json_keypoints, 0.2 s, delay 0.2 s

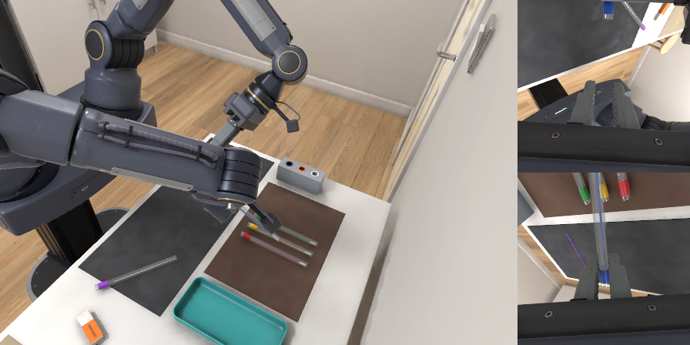R 514 16 102, -29 45 -84, -21 -89 -40, 11. L 442 68 173, -40 -62 -68, 11 -77 63, 19. Camera 752 -396 651, -29 65 -70, 88 46 6
{"right": {"points": [549.1, -38.1, 203.5, 517.3, 29.6, 108.4, 510.7, 2.1, 96.0]}, "left": {"points": [490.4, 142.3, 254.3, 444.1, 53.4, 185.4, 439.8, 83.5, 160.7]}}

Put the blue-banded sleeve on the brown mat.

{"right": {"points": [567.0, -23.4, 175.2, 561.7, -2.4, 56.7, 561.1, -22.3, 54.9]}, "left": {"points": [486.6, 150.6, 243.5, 435.5, 82.1, 157.0, 460.3, 102.8, 134.8]}}
